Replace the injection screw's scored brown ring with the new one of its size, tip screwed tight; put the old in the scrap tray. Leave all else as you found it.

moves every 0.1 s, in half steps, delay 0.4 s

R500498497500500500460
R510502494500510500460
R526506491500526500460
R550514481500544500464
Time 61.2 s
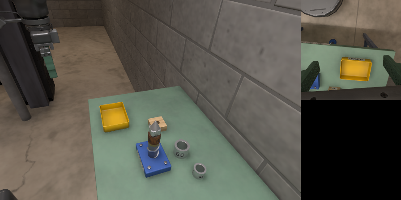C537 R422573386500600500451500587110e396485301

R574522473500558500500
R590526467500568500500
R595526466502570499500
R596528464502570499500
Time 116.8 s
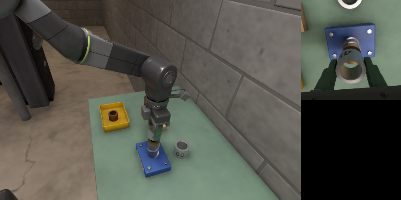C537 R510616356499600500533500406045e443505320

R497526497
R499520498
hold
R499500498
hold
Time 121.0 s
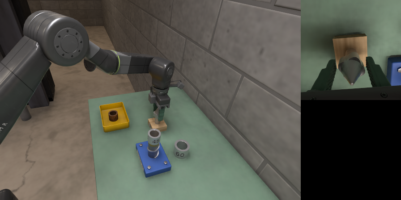C537 R516634400500600500533500405038e452534348

hold
hold
hold
hold
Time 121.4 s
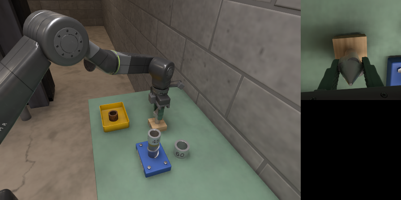C537 R516634400500600500533500406038e452534348

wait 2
R499480498
R499458498
R500422497
R499398493
R496392471500498500500
R493400446500494500500
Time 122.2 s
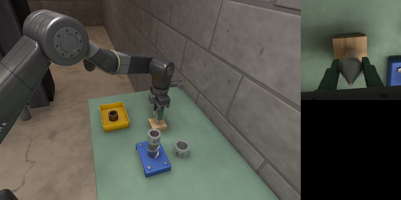C537 R516633400500600500533500406038e451532347

R489416420500492500500
R488430404500490500500
R486442396500490500500
R485450391500490500500
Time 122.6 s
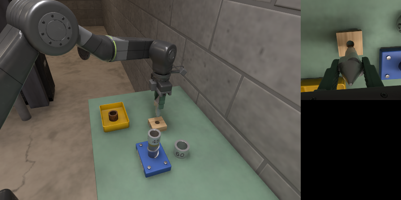C537 R515611395500600500535500406038e447521340

R484458390498488501500
R486468396498488501500
R490484418500492500500
R493500446500494500500
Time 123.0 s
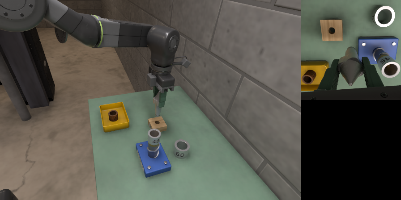C537 R513599377500600500540500409038e441506325

R493504474
hold
R499496498
hold
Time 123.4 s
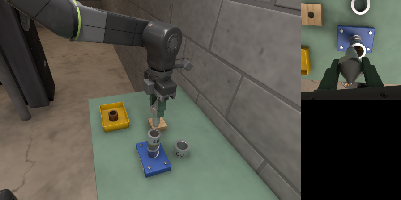C537 R511595358500600501547500412038e437499315

R499498498
R499514498
R499532498
R499546498
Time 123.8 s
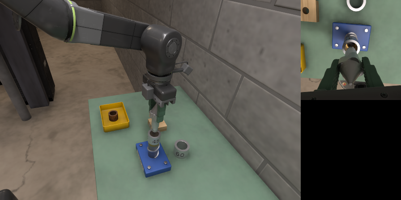C537 R510596356500600500548500412038e437499314

R499548498
R499538498
R497528497
R499518498
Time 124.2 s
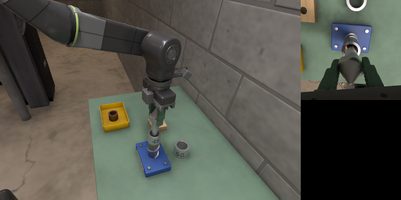C537 R510602356500600500548500412038e439500316

R499516498
R499510498
hold
hold
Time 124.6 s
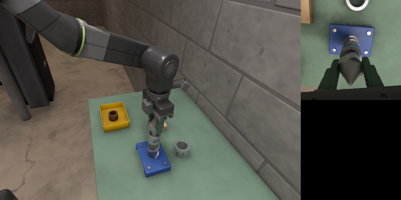C537 R510610356500600500548500412038e441502318

R499498498499522498500
R499498498499550498500
R499500498499582498500
R499500498500604500500
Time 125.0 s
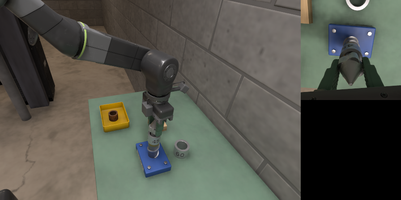C537 R510611356500600500548500412038e442503318

R499500498500616500500
R499500498500618500500
R499500498500618500500
R499500498500618500500
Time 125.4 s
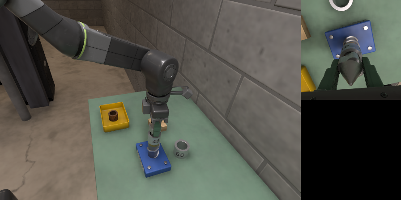C537 R510611356500600500495500400038e442503318

R499500498500620500500
R497500497500620500500
R497500497500618500500
R497500497500618500500
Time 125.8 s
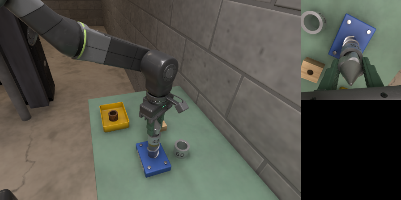C537 R510611356500600500421500439037e442503318

R497500497500618500500
R497500497500618500500
R497500497500618500500
R497500497500618500500
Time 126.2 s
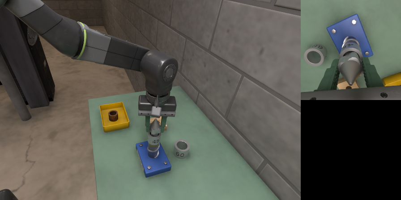C537 R510612356500600500402500522037e441503318

R497500497500620500500
R497500497500620500500
R497500497500618500500
R497500497500618500500
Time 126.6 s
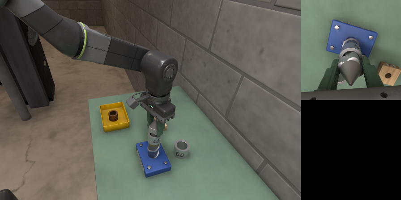C537 R510612356500600500453500588037e442503319

R497500497500618500500
R499500498500618500500
R499500498500618500500
R499500498500620500500
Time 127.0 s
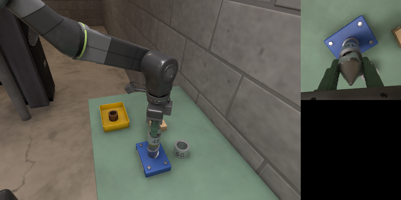C537 R510612356500600500548500588037e442503319

R499500498500620500500
R499500498500618500500
R499500498500618500500
R499500498500610500500
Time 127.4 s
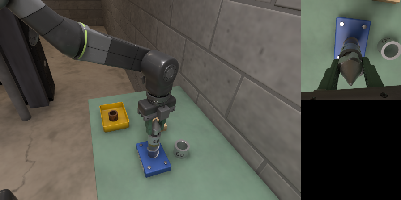C537 R510612356500600500595500531037e442503319

R499498498500570500500
R499498498500526500500
hold
hold
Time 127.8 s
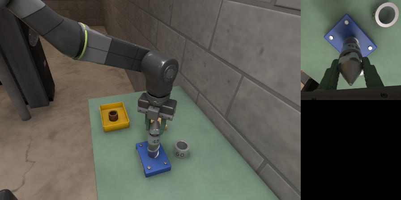C537 R510612356500600500586500449037e442503319

R499502498500500500511
hold
hold
hold
R499498498499492498500
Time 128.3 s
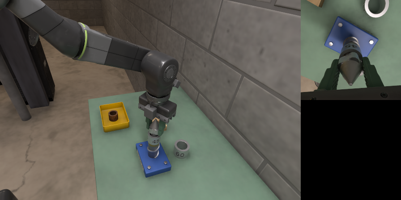C537 R510612356500600500580500439037e442503319

R499498498500454500500
R499498498500412500500
R499498498500390500500
R497498500500384500500
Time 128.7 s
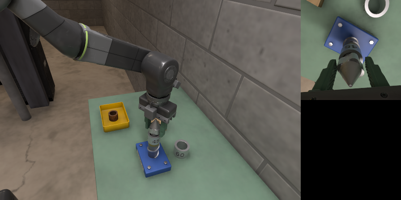C537 R510612356500600500581500441048e442503319

R497498497500384500500
R497498497500386500500
R499498498501386502500
R500498500501384502500
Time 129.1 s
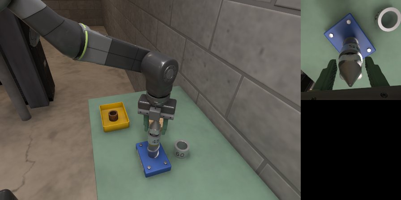C537 R510612356500600499600500499049e442503319

R500498497500384500500
R499498498500386500500
R497498500500386500500
R499498498500384500500
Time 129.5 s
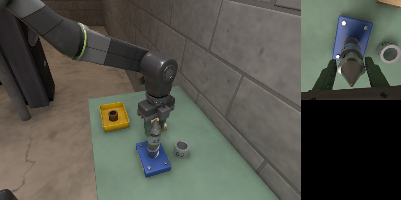C537 R510612356500600500567500574049e442503319

R499498498500384500500
R499498498500386500500
R499500498500386500500
R499498498500386500500
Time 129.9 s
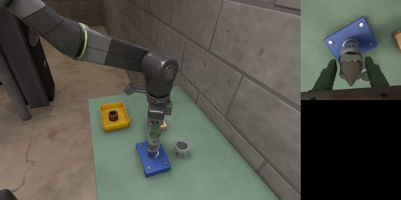C537 R510612356500600500489500599049e442503319

R499498498500384500500
R499498498500384500500
R497498497500386500500
R499498498500386500500
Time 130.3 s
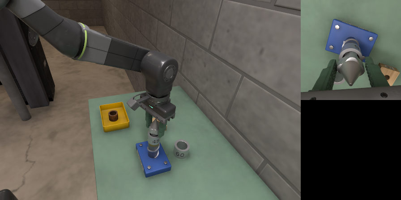C537 R510612356500600500418500557049e442503319

R499498498500384500500
R499500498500384500500
R499498498500386500500
R499498498500386500500
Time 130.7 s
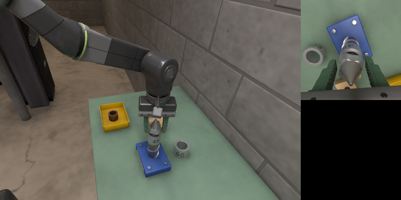C537 R510612356500600500403500477049e442503319

R499498498502384499500
R499498498502392499460
R499498498500432500460
R499498498500476500460
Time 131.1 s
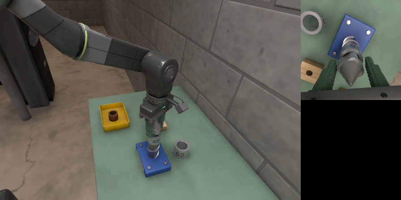C537 R510612356500600499453499412049e442503319

R499500498500496500460
R499500498500508500500
R499500498500548500500
R499500498500590500500
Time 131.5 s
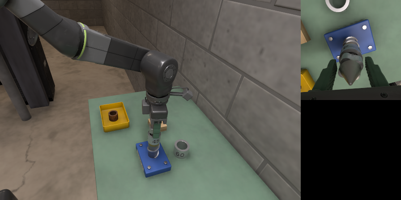C537 R510612356500600500513500401038e442503319

R499500498500610500500
R499500498500614500500
R499500498500616500500
R499500498500616500500
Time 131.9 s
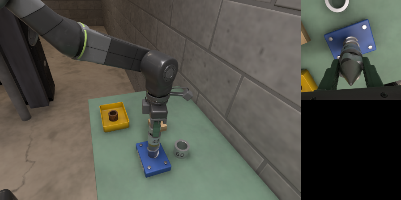C537 R510612356500600500490500400038e442503319

R499500498500616500500
R499500498500614500500
R499500498500614500500
R499500498500616500500
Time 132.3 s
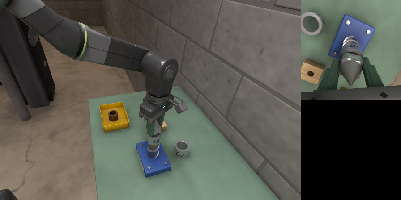C537 R510612356500600500419500441037e442503319

R499500498500616500500
R499500498500616500500
R499500498500614500500
R499500498500614500500
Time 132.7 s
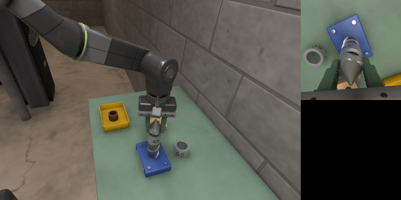C537 R510612356500600500402500521037e442503319

R499500498500616500500
R499500498500616500500
R499500498500616500500
R499500498500614500500
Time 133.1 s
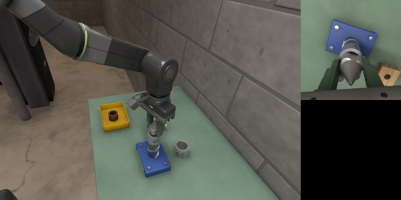C537 R510612356500600500451500587037e442503319

R499500498500614500500
R499500498500616500500
R499500498500616500500
R499500498500614500500
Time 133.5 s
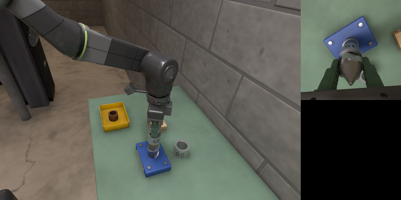C537 R510612356500600500533500594037e442503319

R499500498500614500500
R499500498500616500500
R499500498500616500500
R499500498500608500500
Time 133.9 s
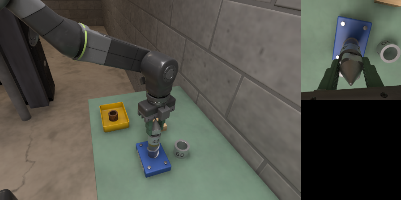C537 R510612356500600500592500538037e442503319

R499500498500568500500
R499500498500526500500
hold
hold
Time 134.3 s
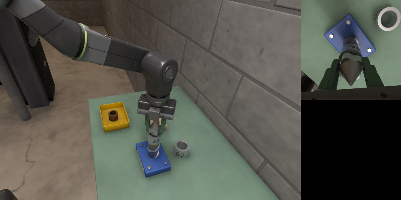C537 R510612356500600500590500457037e442503319

R499500498500500500511
hold
hold
hold
